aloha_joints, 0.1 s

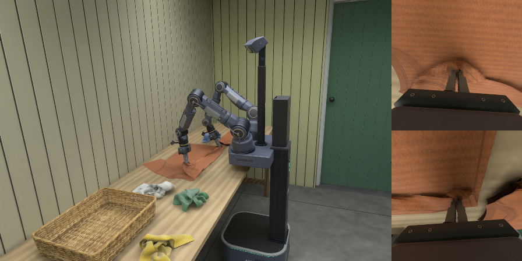R joints -4 54 -15 102 -12 52 7, 362 -224 833, -46 0 -89, 1 -100 0, 4. L joints 2 50 -1 99 -31 40 24, 459 202 846, -10 0 -100, 0 -100 0, 5. Torso joints 571. Base. Camera -396 1872 1612, 40 -87 -28, -91 -40 -5
[0.037, 0.868, -0.012, 1.733, -0.542, 0.701, 0.417, 0.05, -0.068, 0.941, -0.258, 1.772, -0.214, 0.902, 0.118, 0.04, 0.571, 0.000, 0.000, 0.000]

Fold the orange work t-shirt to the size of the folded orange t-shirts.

[0.038, 0.799, 0.011, 1.776, -0.499, 0.810, 0.393, 0.06, -0.070, 0.933, -0.257, 1.767, -0.206, 0.976, 0.113, 0.01, 0.571, 0.000, 0.000, 0.000]
